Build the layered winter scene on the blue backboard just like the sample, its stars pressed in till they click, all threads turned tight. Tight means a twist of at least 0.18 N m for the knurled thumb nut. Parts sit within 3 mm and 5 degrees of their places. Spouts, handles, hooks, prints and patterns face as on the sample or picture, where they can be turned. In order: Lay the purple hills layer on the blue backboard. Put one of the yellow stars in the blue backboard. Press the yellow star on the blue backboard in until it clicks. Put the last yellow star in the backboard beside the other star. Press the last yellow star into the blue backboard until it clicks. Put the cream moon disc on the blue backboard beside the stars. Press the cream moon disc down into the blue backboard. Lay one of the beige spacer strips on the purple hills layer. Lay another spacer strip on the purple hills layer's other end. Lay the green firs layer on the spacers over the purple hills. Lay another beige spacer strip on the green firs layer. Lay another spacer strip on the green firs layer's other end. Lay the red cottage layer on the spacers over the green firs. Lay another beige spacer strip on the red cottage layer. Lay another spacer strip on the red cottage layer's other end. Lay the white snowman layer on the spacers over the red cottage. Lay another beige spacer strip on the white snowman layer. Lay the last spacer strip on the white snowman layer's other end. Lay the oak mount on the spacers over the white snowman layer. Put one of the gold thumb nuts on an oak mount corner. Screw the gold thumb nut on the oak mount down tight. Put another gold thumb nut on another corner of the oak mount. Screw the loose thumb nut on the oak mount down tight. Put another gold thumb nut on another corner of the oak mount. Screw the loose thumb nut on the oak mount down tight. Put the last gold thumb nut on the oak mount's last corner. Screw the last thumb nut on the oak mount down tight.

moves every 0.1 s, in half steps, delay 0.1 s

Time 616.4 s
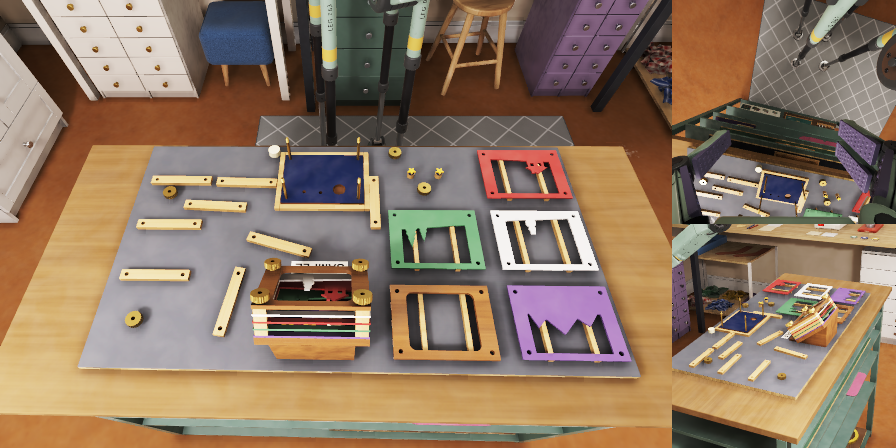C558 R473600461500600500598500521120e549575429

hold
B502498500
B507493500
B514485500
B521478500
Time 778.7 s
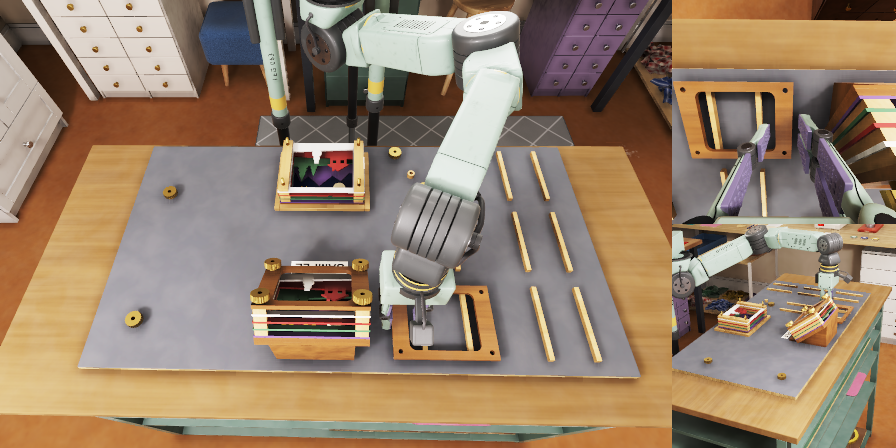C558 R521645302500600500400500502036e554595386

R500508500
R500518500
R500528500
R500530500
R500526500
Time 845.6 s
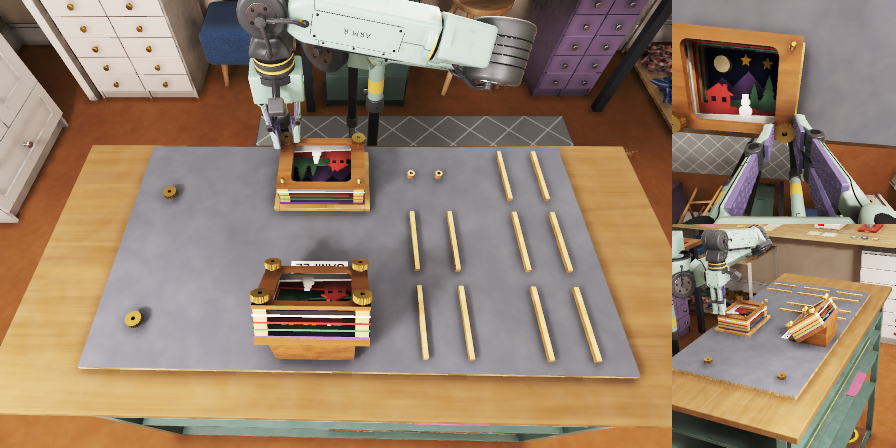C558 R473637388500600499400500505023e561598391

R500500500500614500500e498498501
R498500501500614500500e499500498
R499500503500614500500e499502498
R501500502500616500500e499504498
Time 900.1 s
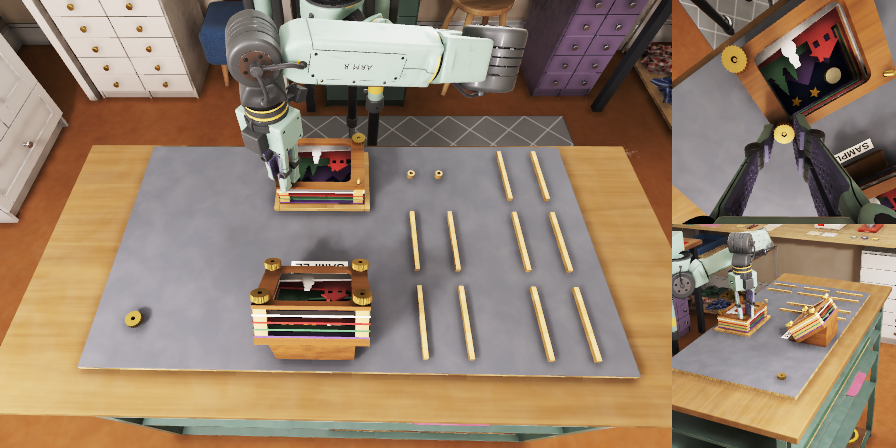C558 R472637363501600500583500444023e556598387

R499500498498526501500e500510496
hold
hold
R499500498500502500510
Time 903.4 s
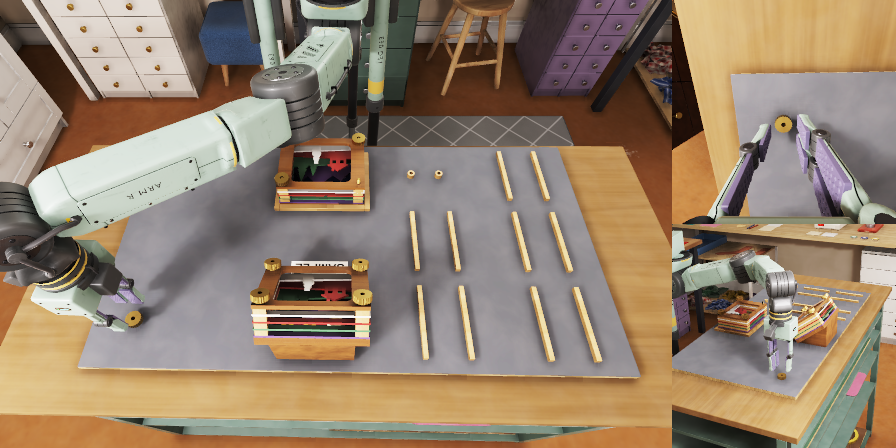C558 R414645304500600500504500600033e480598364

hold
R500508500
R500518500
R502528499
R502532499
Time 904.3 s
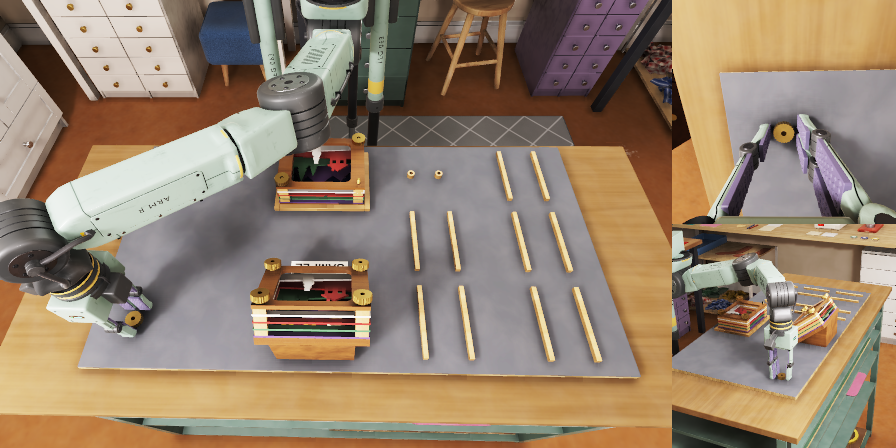C558 R414653304500600500505500600033e482601362

R500500500500500500486
hold
hold
hold
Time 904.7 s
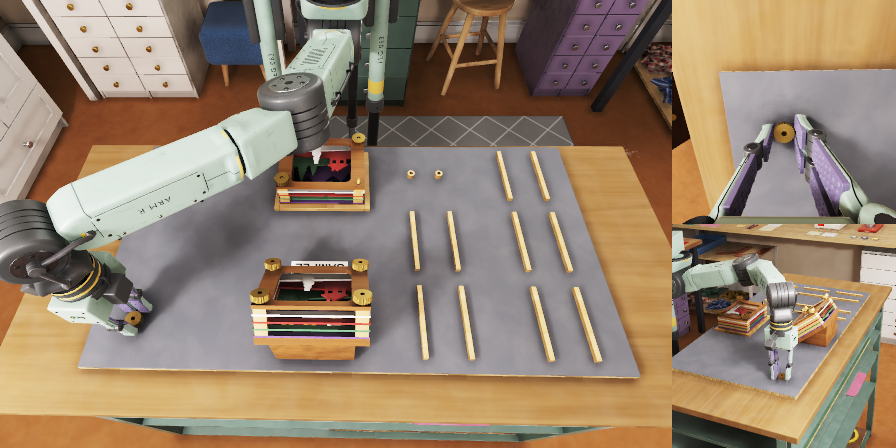C558 R414653304500600500504500600024e482602362

hold
hold
R498500501500500500494
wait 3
R504486502500498500500
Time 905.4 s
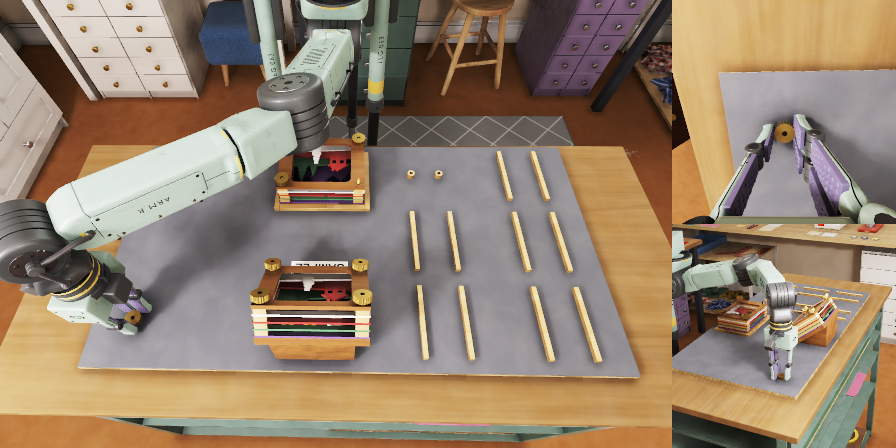C558 R414653304500600500504500600024e482602362

R512472507500494500500
R536460522500480500500
R560456538500464500500
R582458550500440500500
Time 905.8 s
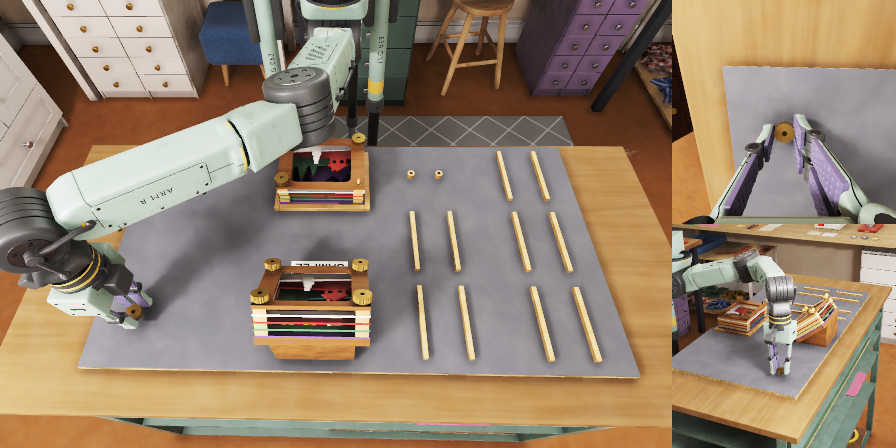C558 R417648306500600500498500600024e487598363

R589466557503420501500e616472518
R590474559503410501500e616494518
R592478558503408501500e608494524
R593478560503408501500e602496530
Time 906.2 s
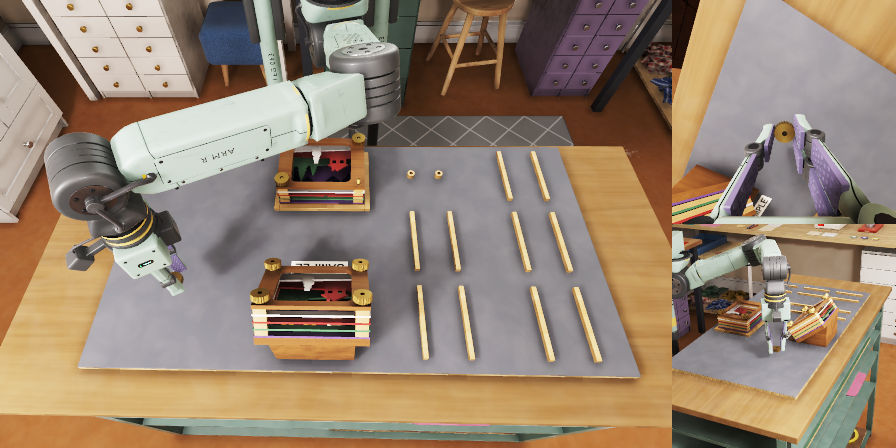C558 R435641317499600499448500585024e511592366

R594478561502406499500e599492539
R592480558503408498500e591500539
R592480558503408501500e589490550
R593480560503408501500e587496554
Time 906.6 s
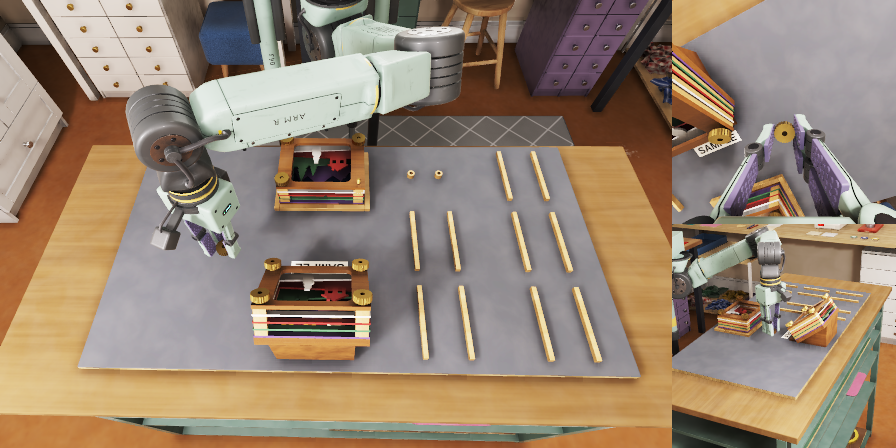C558 R454636329500600499406500535024e532590373

R591478561502408499500e582494562
R592478558502406499500e577486572
R593480560503406501500e575496573
R592480558503408501500e571496578
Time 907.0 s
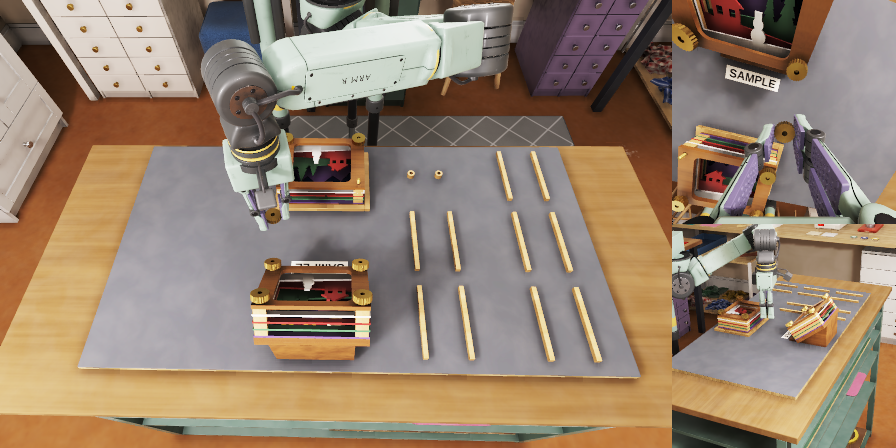C558 R473632341500600498405499469024e551588387

R592480558503408501500e564484592
R594484561502412499500e558478605
R594490561502420499500e559508593
R580506551503442501500e552528571
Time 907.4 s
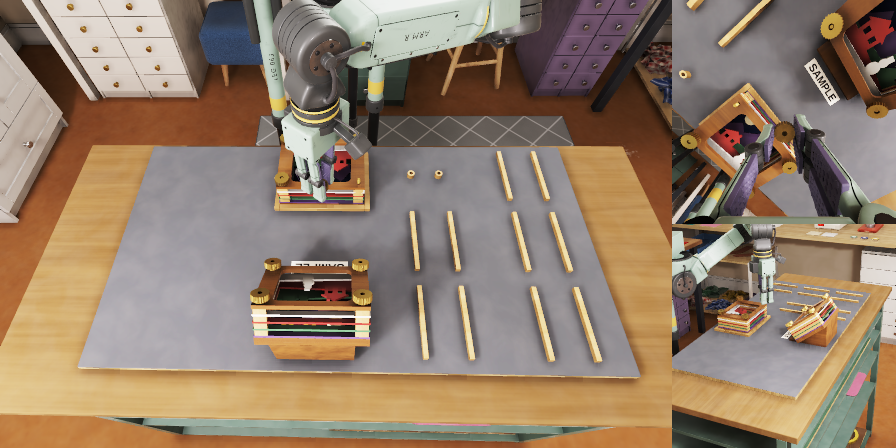C558 R493628354500600499444499417024e565586406

R562522538503466501500e539528558
R537528524502484499500e523520535
R514524510502494499500
R503516501
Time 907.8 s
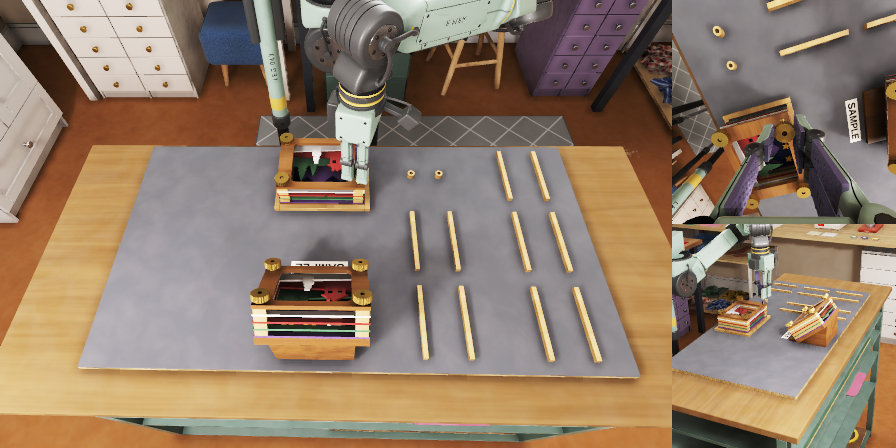C558 R506631362499600499470499405024e574591419

hold
hold
hold
R500500500
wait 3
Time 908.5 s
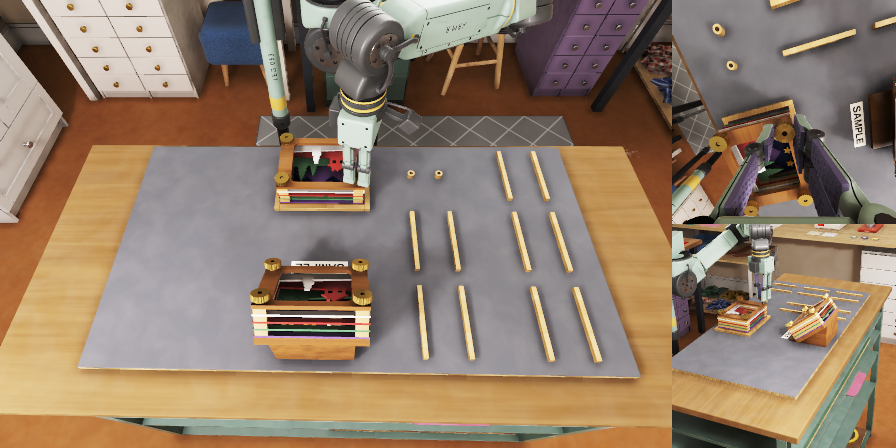C558 R507633362500600500471500404024e575592419

R500504500
R500508500
R500508500
R500508500
R500510500
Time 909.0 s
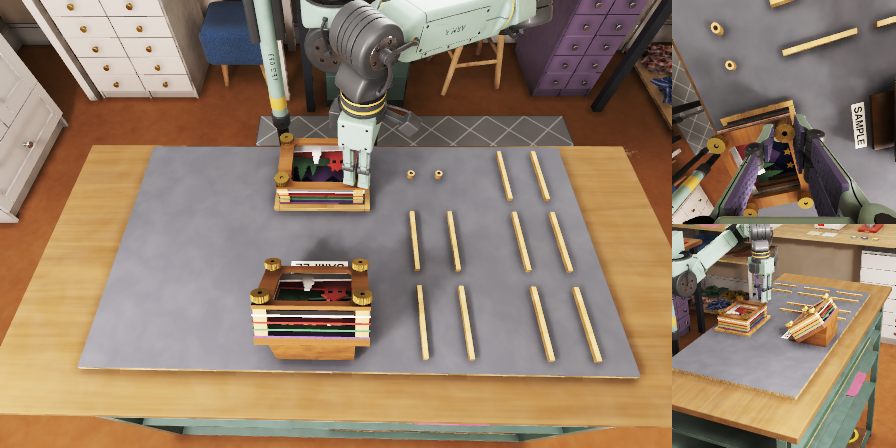C558 R507635362500600500471500404024e575593419

R500510500
R500508500
R500506500
hold
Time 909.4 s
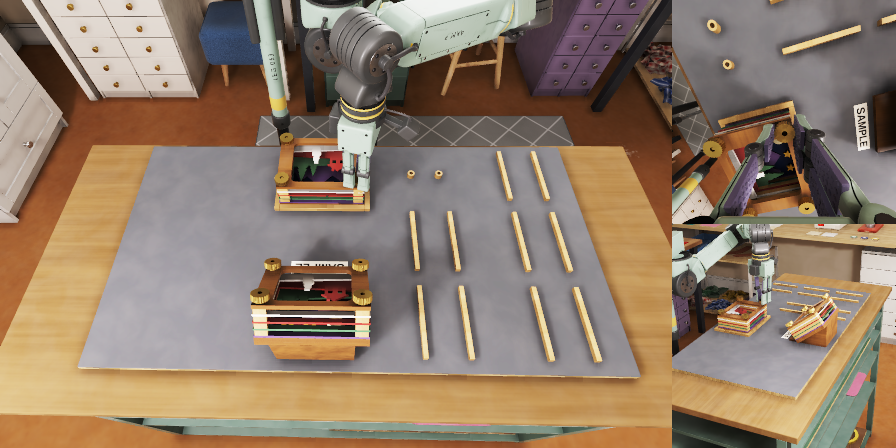C558 R507637362500600500471500404024e575593419

R500504500
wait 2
R500504500500548500500
R500504500500596500500
R500504500500618500500e504532481
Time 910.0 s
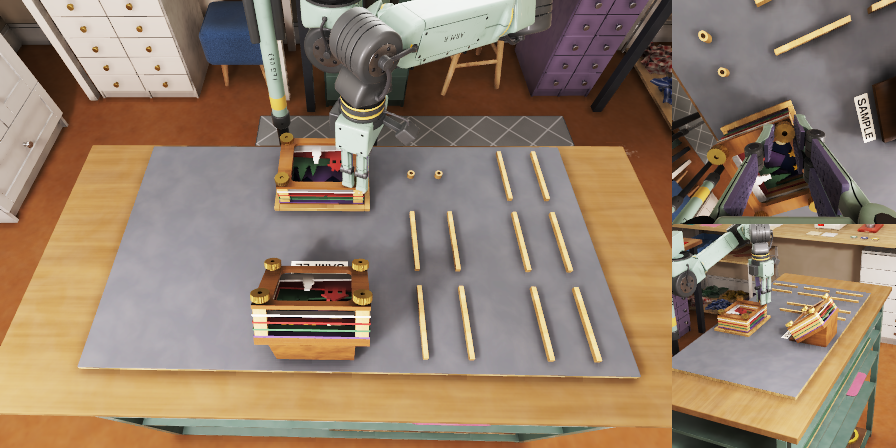C558 R507637362500600500450500414024e575595418

R500504500500618500500e502504499
R500504500500620500500e500496504
R500504500500622500500e502506499
R500504500500620500500e500502500
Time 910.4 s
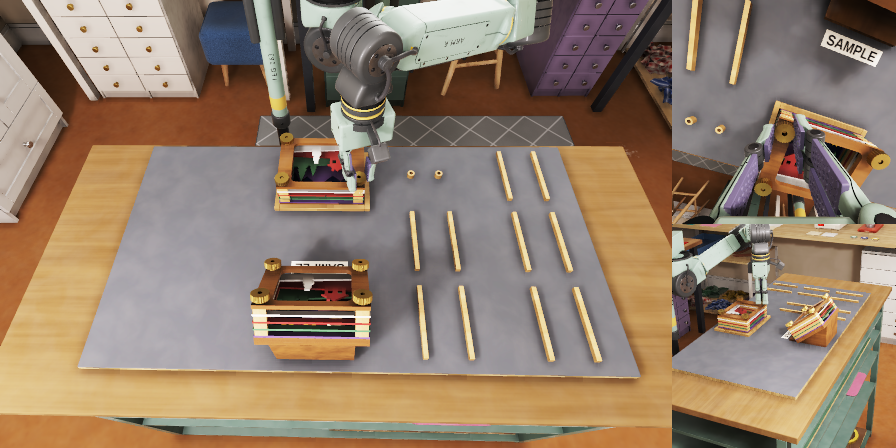C558 R507637362500600500402500482024e576598416

R498504501500618500500e501500502
R498504501500618500500e501504497
R498504501500620500500e501504497
R498504501500622500500e498498501
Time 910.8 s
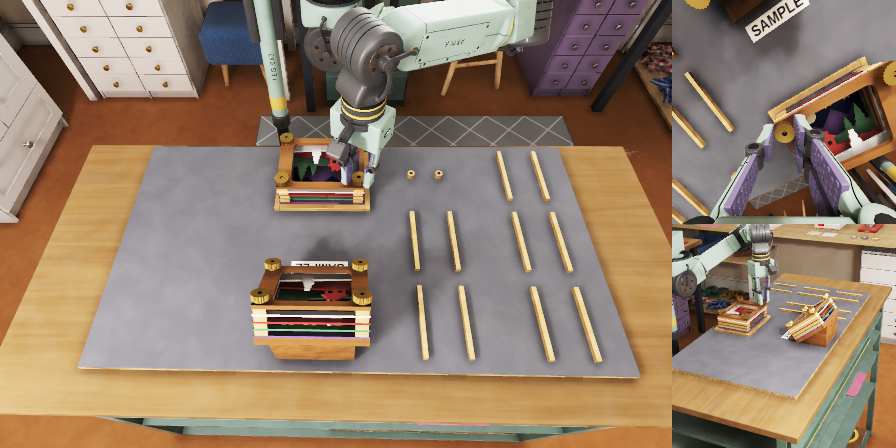C558 R507637362500600499422500562024e576599416

R498504501500620500500e500502500
R498504501502620499500e500504496
R498504501502622499500e500498500
R499504503500620500500e499498503
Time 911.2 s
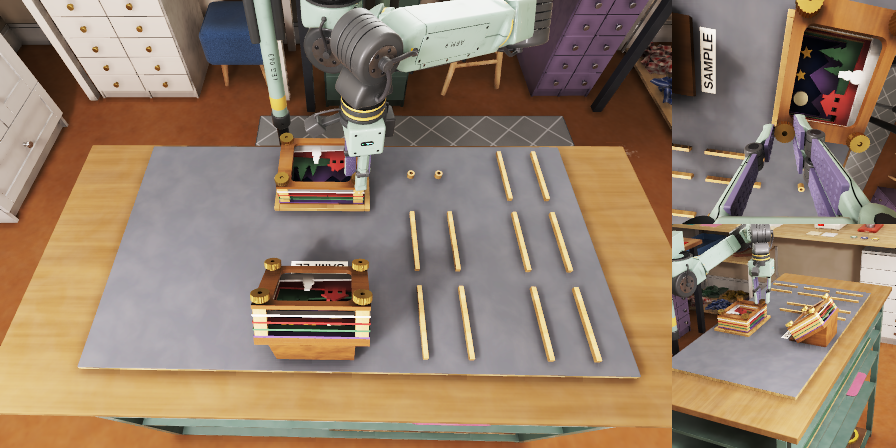C558 R507637362500600500498500600024e576599415

R499504503500618500500e502504499
R499504503500620500500e500500500
R499504503502622499500e500498500
R501504502502620499500e501504497
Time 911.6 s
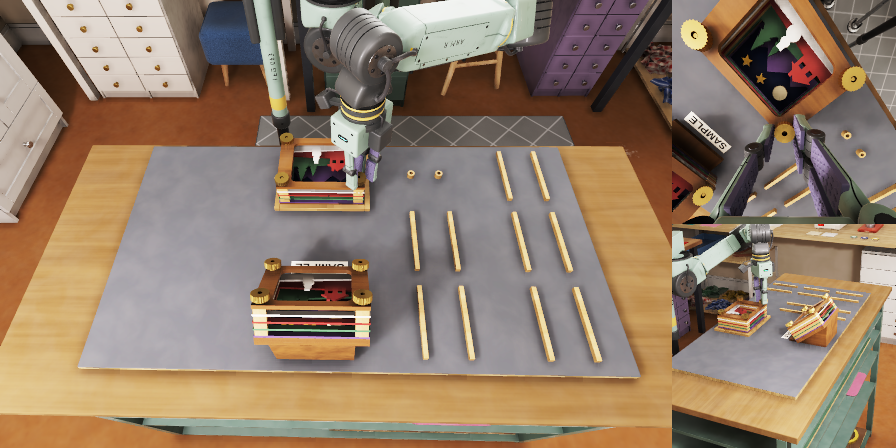C558 R506637362500600500574501567024e576599415

R501504502500622500500e500502500
R501504502500618500500e499496503
R501504502500618500500e501512494
R501504502500618500500e503532482
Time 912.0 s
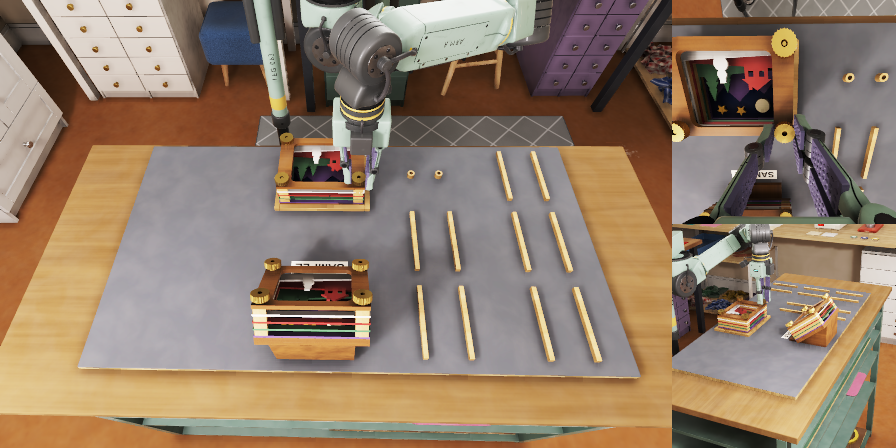C558 R506637362500600500599500485024e576598416

R501504502500610500510e502522489
R500504500500570500508
R500502500499528498500
Re498494501
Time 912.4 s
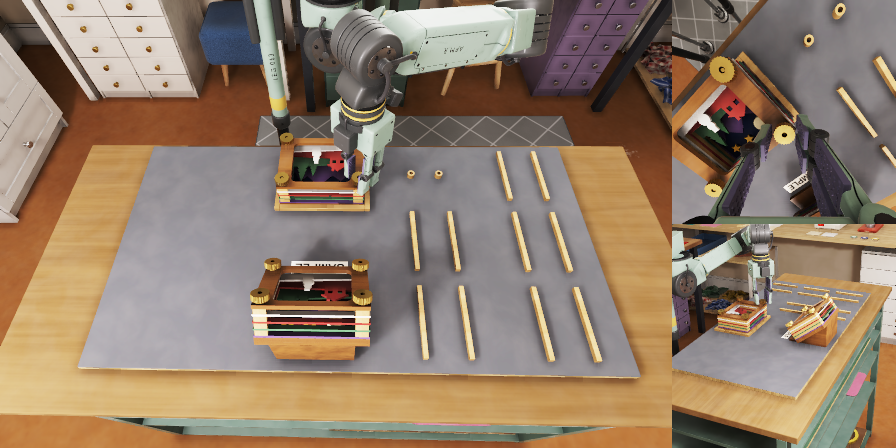C558 R507637362500600500571500430032e577603414

hold
hold
hold
R500500500501452502500
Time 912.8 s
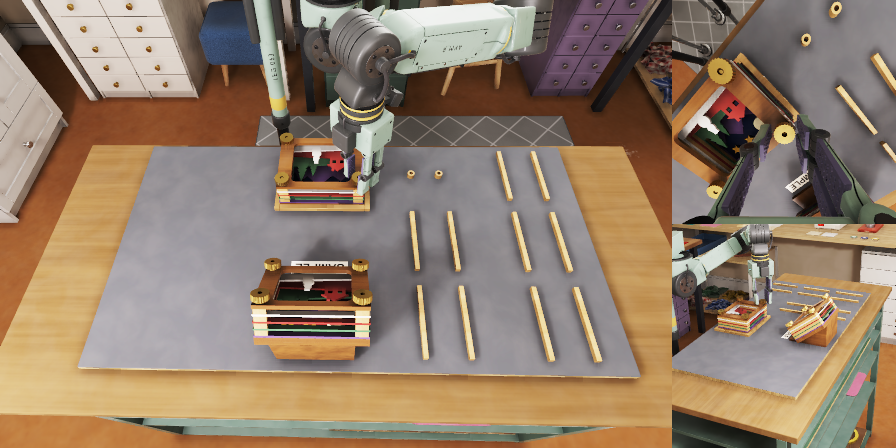C558 R507637362500600499570499429032e576602414

R500500500501406502500
R500498500500388500500e488436536
R500500500500384500500e485440533
R500500500500384500500e490466518
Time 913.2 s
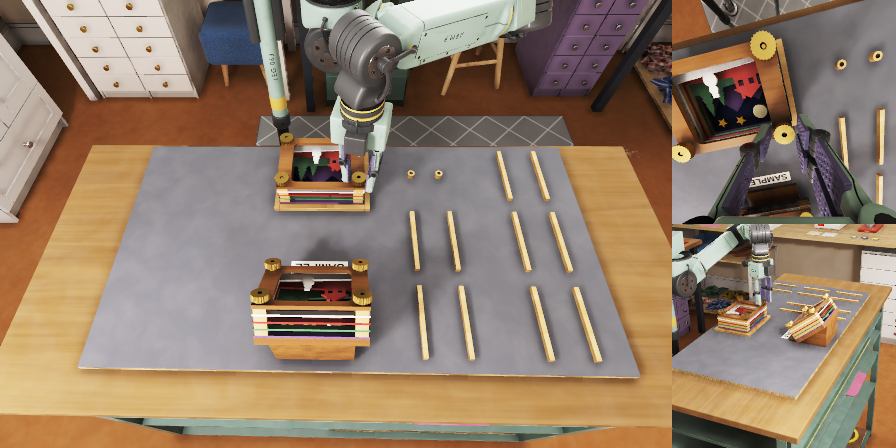C558 R507637362500600500599500485032e575594418

R500500500500382500500e499496503
R501500497500384500500e502504499
R501500497500386500500e499496503
R500500500500386500500e501498502
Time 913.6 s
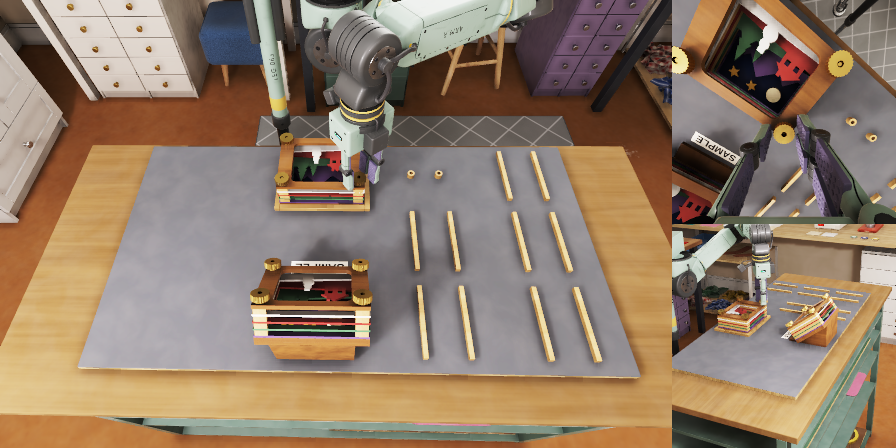C558 R507637362500600500576500565032e574590420

R500498500500384500500e504510495
R500500500500386500500e505510497
R500500500500386500500e499498503
R500500500500384500500e499498503
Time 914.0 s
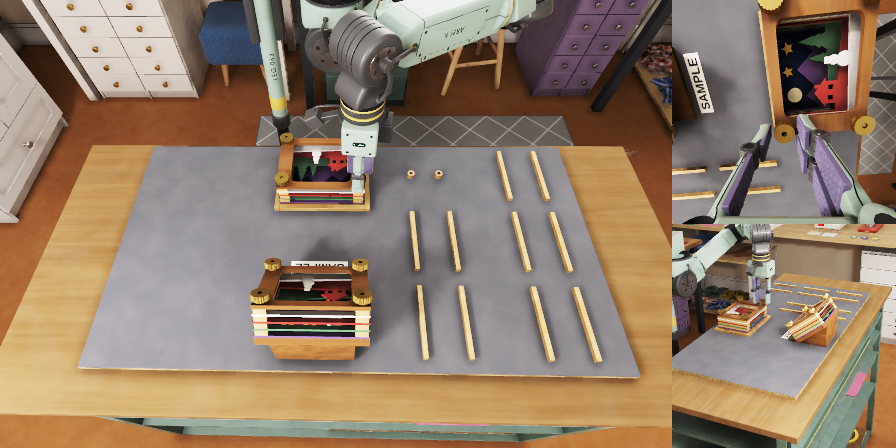C558 R507637362500600500502500600032e574591420

R500500500500384500500e503502501
R500500500500384500500e501498502
R500500500500386500500e499496503
R500500500500384500500e501502502
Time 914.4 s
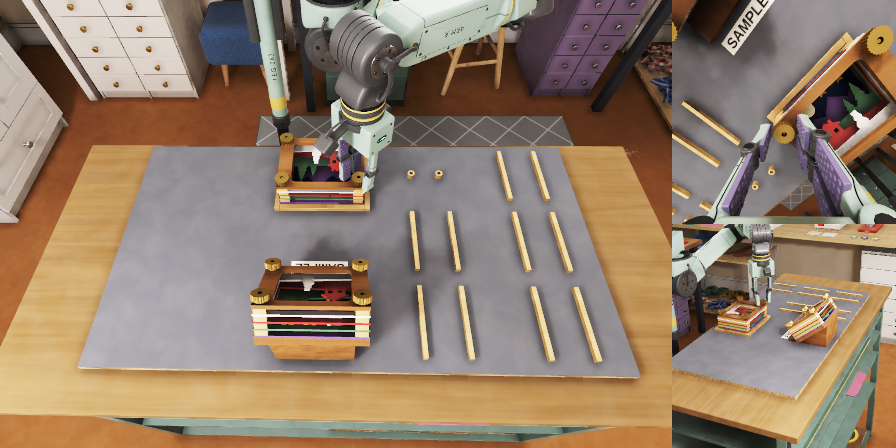C558 R507637362500600500426500567032e574590420

R500500500500384500500e499498503
R500500500500384500500e500500500
R500500500500384500500e501504497
R500500500500384500500e502508496
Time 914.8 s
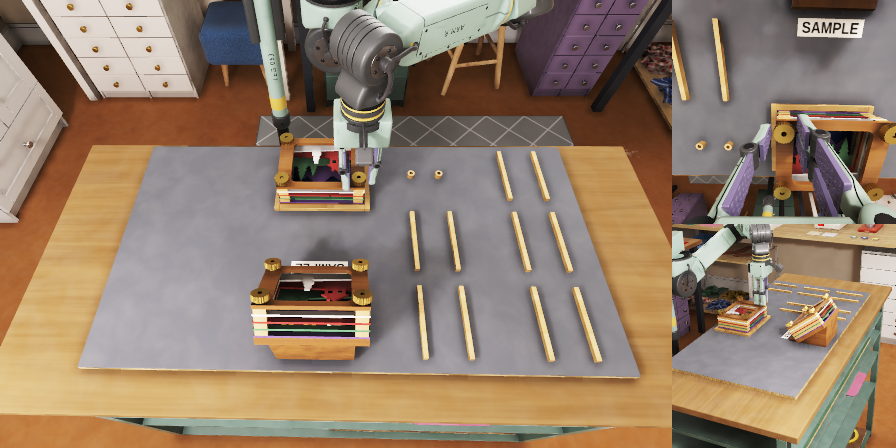C558 R507637362500600500400500490032e574590421

R500500500500384500500e500500500
R500498500500384500500e498494501
R500500500500382500500e500500500
R500500500500384500500e499500498
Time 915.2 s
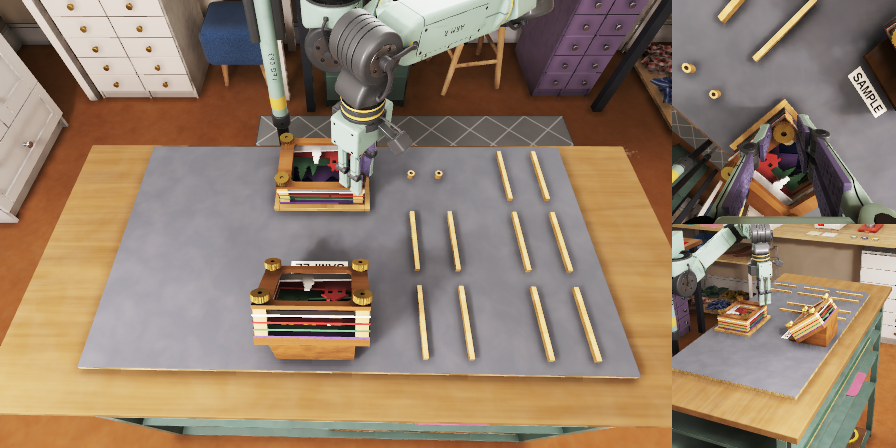C558 R507637362500600500442500419032e574590421

R500500500500394500483e498496501
R500498500500430500500
R500500500500472500500
hold
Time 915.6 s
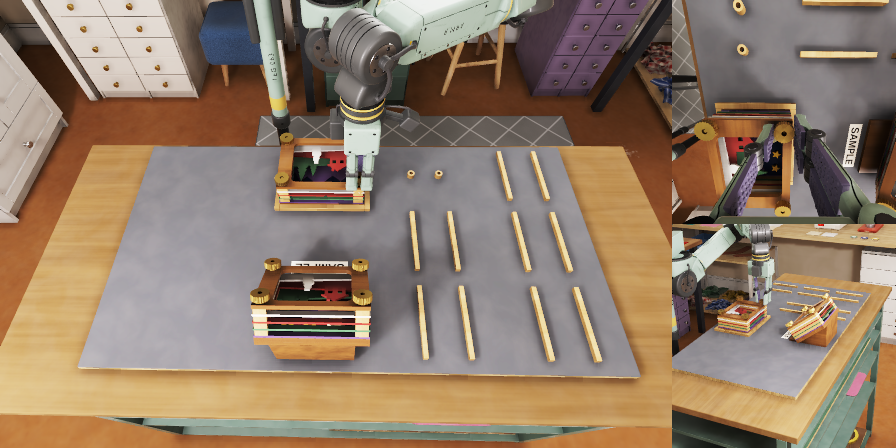C558 R507637362500600500500500400024e574589421

hold
hold
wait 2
R500500500500546500500
R500500500500594500500e513556468
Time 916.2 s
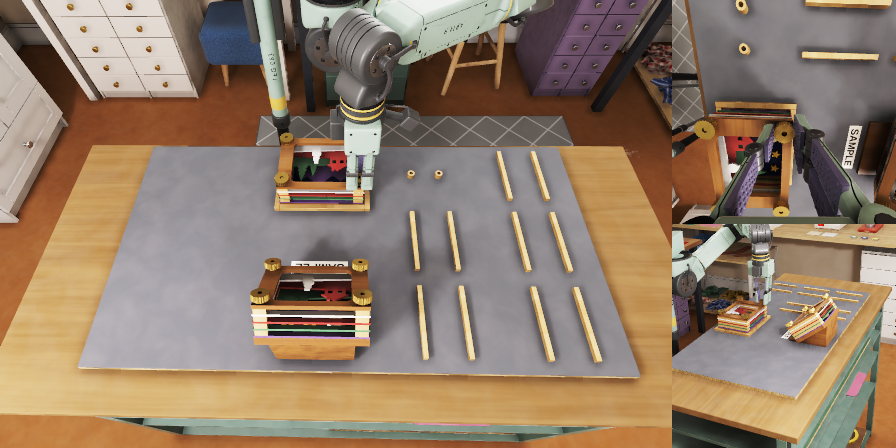C558 R507637362500600500500500400023e574589421

R500500500500614500500
R499500498500614500500e507532481
R499500498500614500500e502502499
R500500500500614500500e501500502
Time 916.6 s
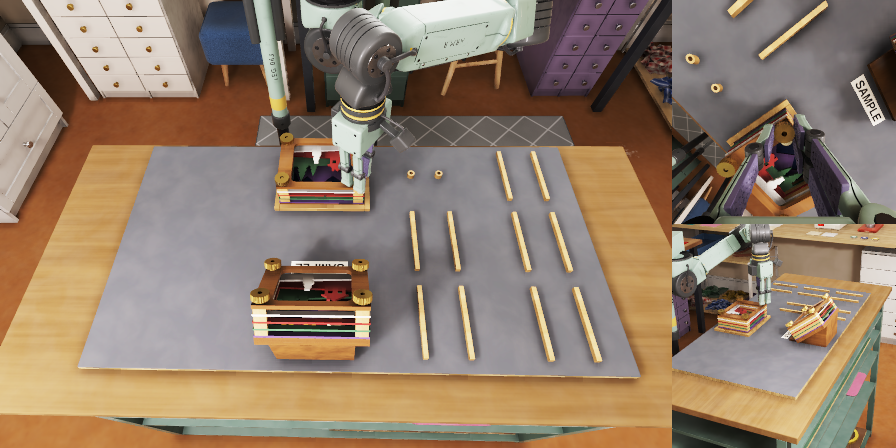C558 R507637362500600500432500427023e576598416

R500500500500616500500e500502500
R500500500500614500500e500502500
R500500500500616500500e501506497
R500500500500612500500e501504497
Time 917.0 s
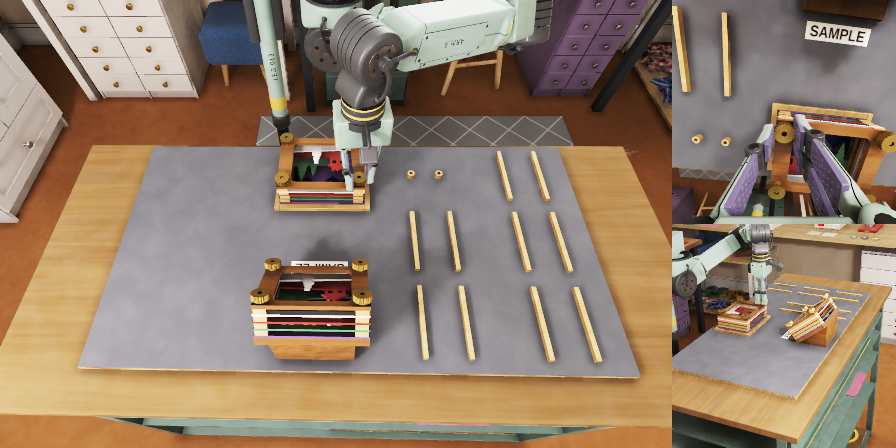C558 R507637362500600500400500502023e576599416

R500500500500614500500e498494501
R500500500500616500500e498496501
R500500500500616500500e499500498
R500500500500616500500e498494501
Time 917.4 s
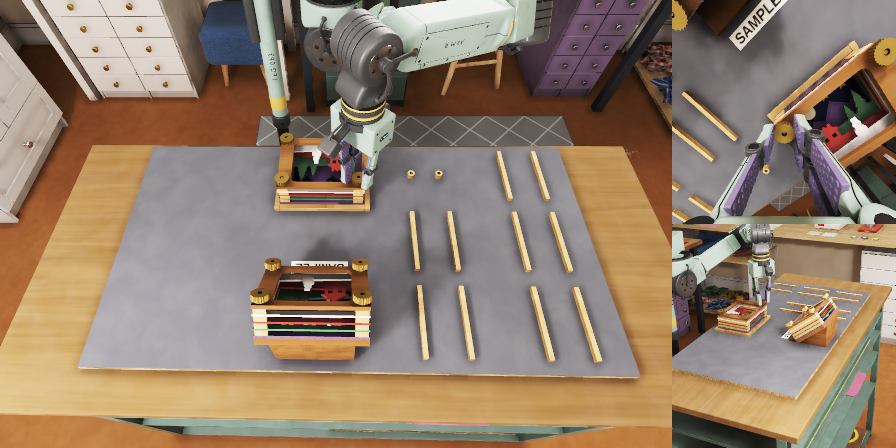C558 R507637362500600500434500575023e576599416

R500500500500614500500e498494501
R500500500500614500500e500504496
R500500500500616500500e501504497
R500500500500618500500e499502498
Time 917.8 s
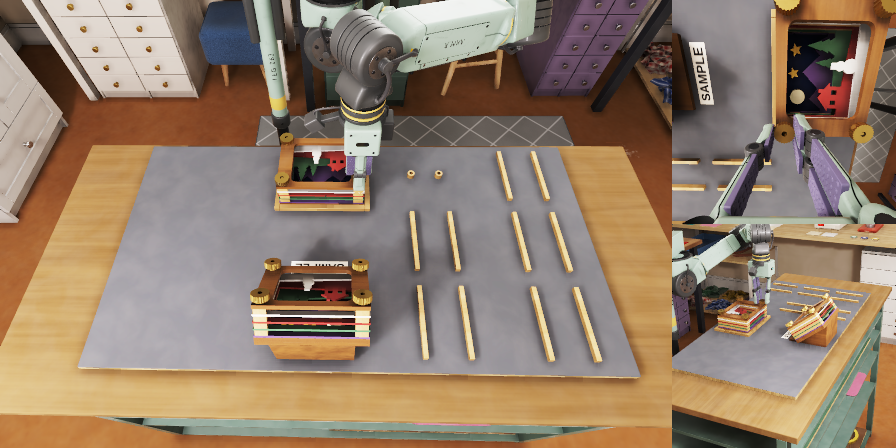C558 R507637362500600500512500599023e576599415

R500500500500616500500e499502498
R500500500500616500500e499496503
R500500500500616500500e499494503
R500500500500614500500e502502499
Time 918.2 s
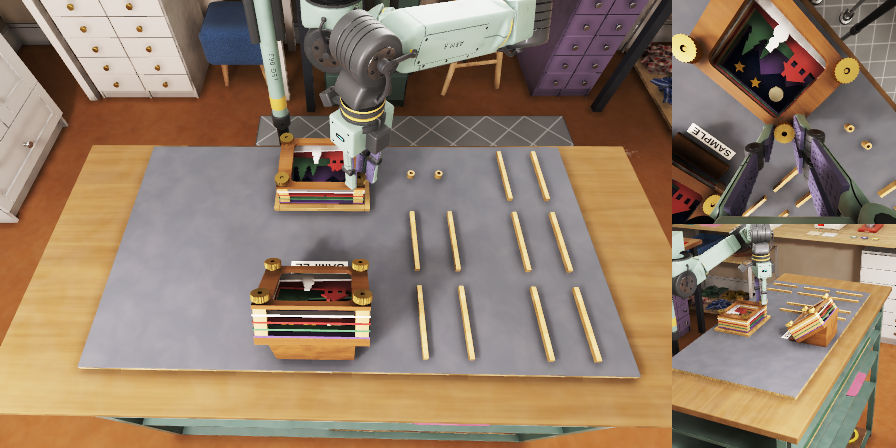C558 R507637362500600500582500557023e576599415

R500500500500614500500e501498502
R500500500500614500500e502514492
R500500500500616500500e502514492
R500500500500606500510e502514492
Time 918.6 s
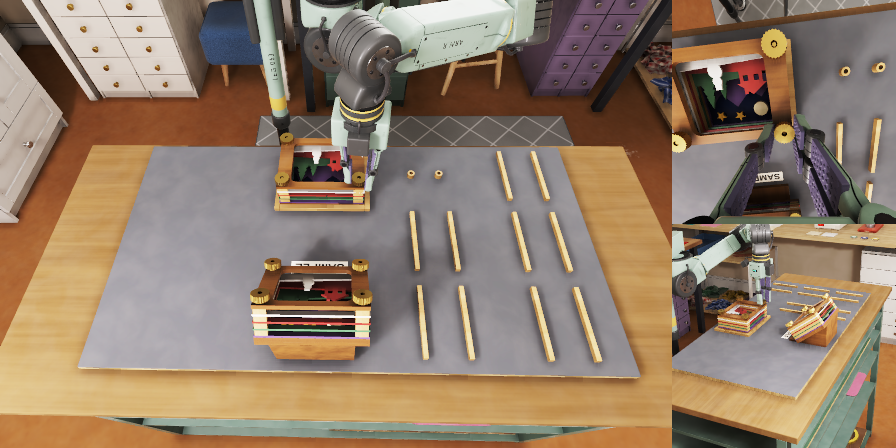C558 R507637362500600500597500476023e576599415

R500500500498570501509
hold
R500500500500504500500
R500500500
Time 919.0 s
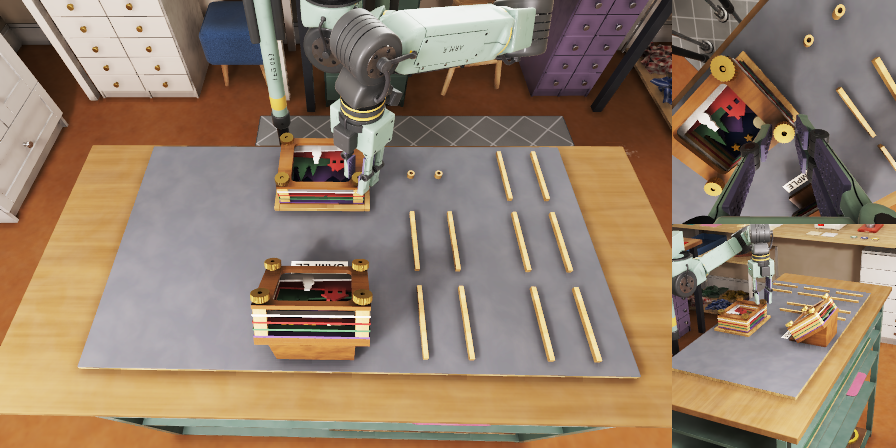C558 R507637362500600500573500432032e576602413

hold
hold
R500500500500452500500
R500500500500406500500e492450529
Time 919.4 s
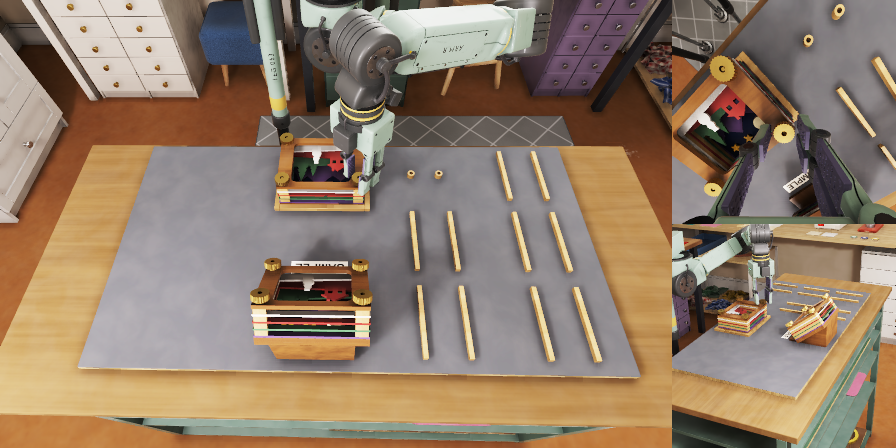C558 R507637362500600500575500434033e576602413

R500500500500386500500
R500500500500386500500
R500500500500386500500e493468519
R500498500500382500500e499494503
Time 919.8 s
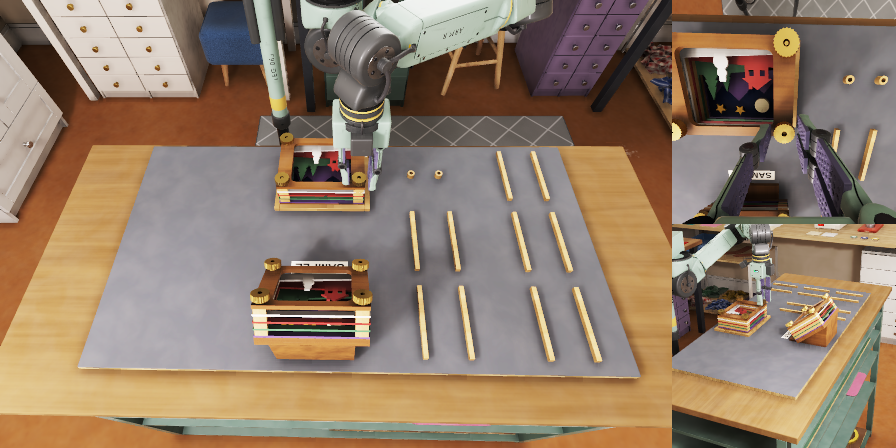C558 R507637362501600500599499511033e574591419

R499500498498386501500e503506498
R499500498498384501500e499498503
R500500500500386500500e501500502
R500500500501384502500e502504499
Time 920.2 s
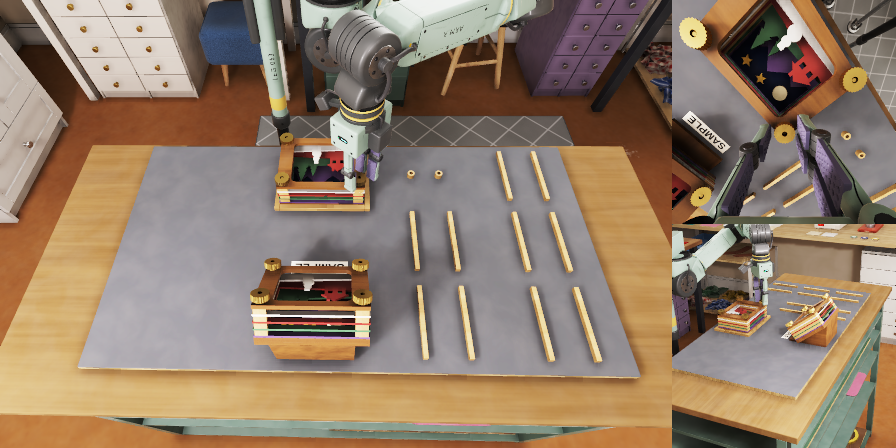C558 R506637362500600500559500581033e574590420

R500500500500384500500e499496503
R500500500500386500500e499498503
R500500500500384500500e503508498
R502500499500384500500e504510495
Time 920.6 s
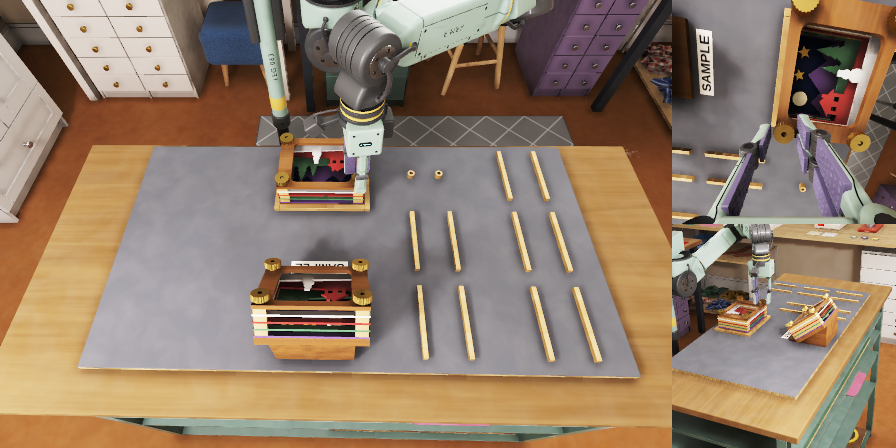C558 R506637362500600500478500598033e574590421

R502500499500384500500e501498502
R500500500500384500500e499496503
R499500503500384500500e500502500
R500500500500384500500e499498503
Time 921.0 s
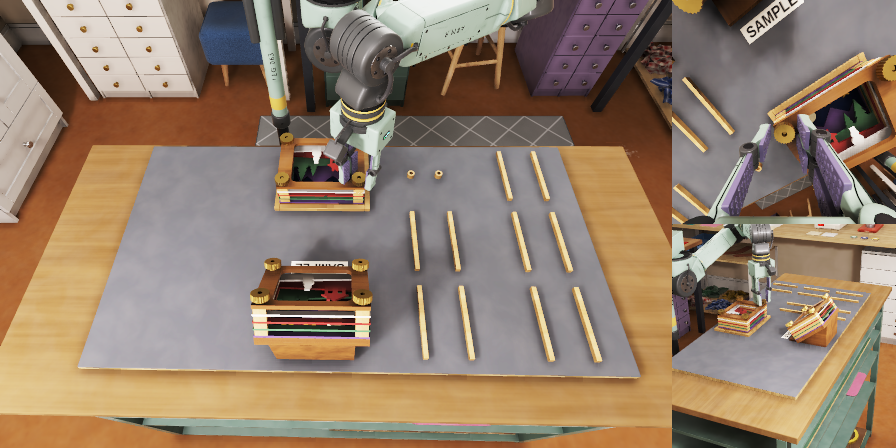C558 R507637362500600500412500548033e574590420

R500500500500386500500e498494504
R500500500500384500500e500500500
R500500500500384500500e502502499
R500500500500386500500e499496503
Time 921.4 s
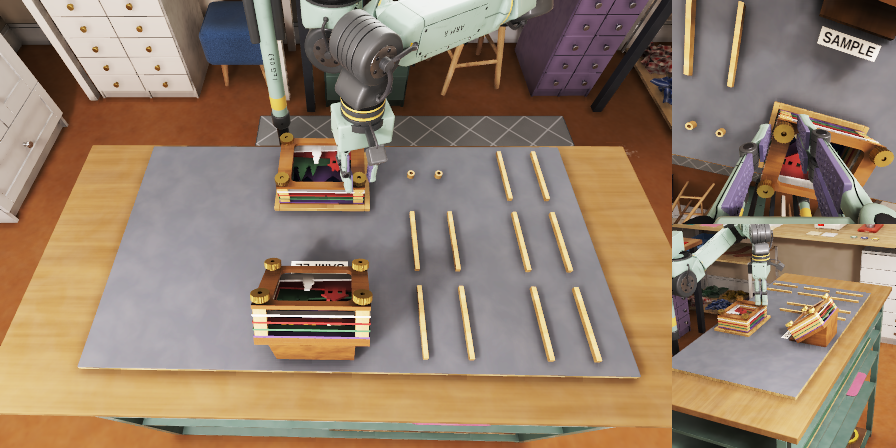C558 R507637362500600500406500466033e574590421

R500500500500386500500e498498501
R500500500500382500500e501508494
R500500500500386500500e498496501
R500500500500392500482e498496501
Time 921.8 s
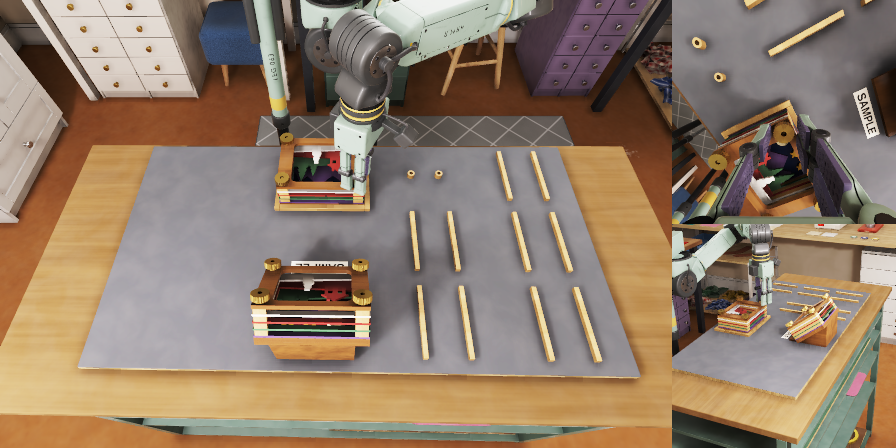C558 R507637362500600500463500407033e574590421

R500500500500432500500
R500500500500474500500
hold
hold
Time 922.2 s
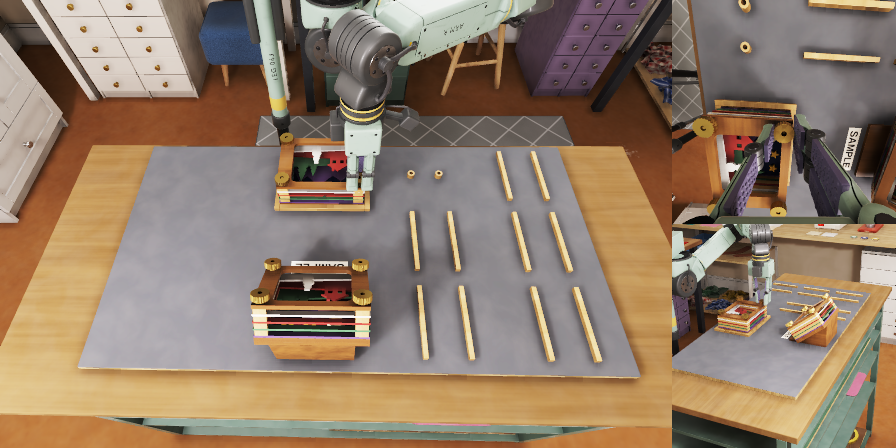C558 R507637362500600500503500400024e574589421

hold
hold
hold
R500500500500546500500e510532482
R500500500500594500500
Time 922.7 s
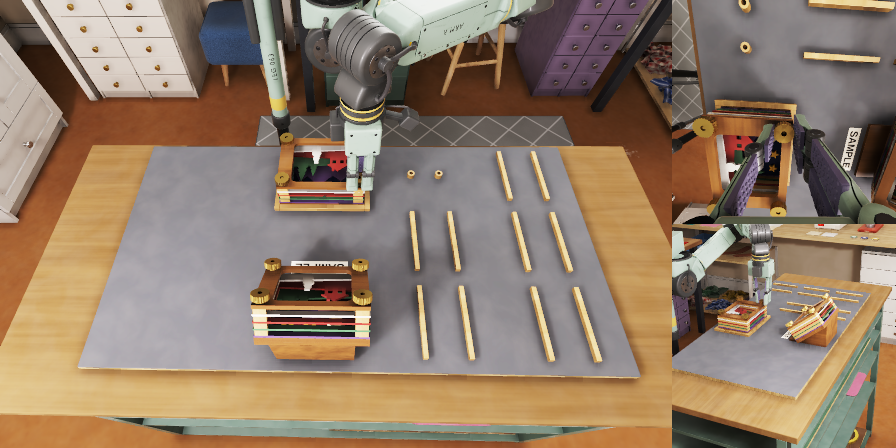C558 R507637362500600500500500400024e574589421

R500500500500616500500
R500500500500614500500e505532482
R500500500500614500500e499502498
R500500500500614500500e499498503
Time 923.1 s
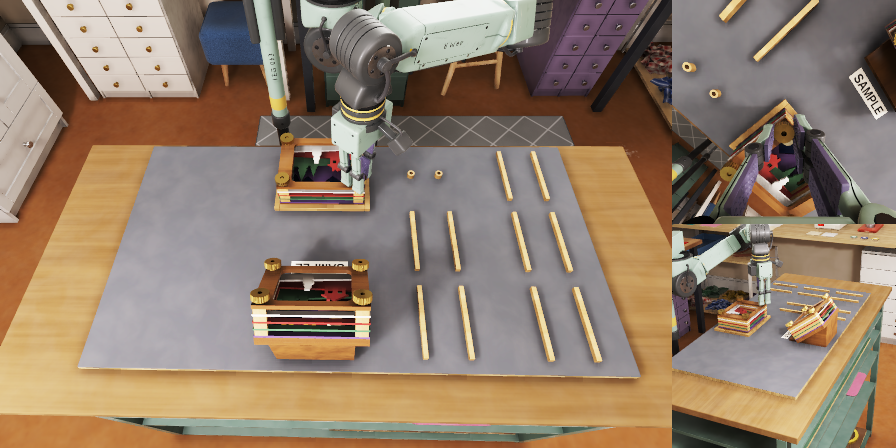C558 R507637362500600499426500432024e576599415

R500500500500616500500e499502498
R500500500500616500500e498496501
R499500498500614500500e498494501
R499500498500616500500e502502499
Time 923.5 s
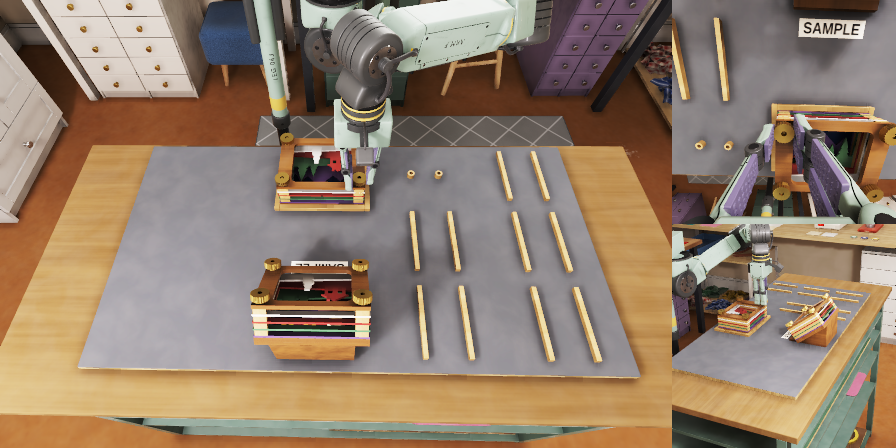C558 R507637362500600500400500510024e576599416

R499500498500616500500e499498498
R499500498500618500500e500504496
R499500498500614500500e500504496
R499500498500616500500e499498498
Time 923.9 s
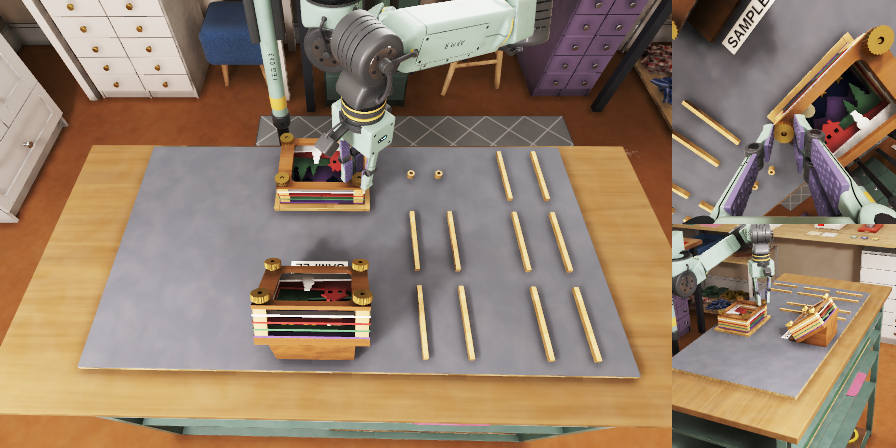C558 R507637362500600500442500581024e576599416

R499500498500614500500e498494501
R499500498500614500500e498500497
R497500499500618500500e500498500
R497500499500614500500e498494501
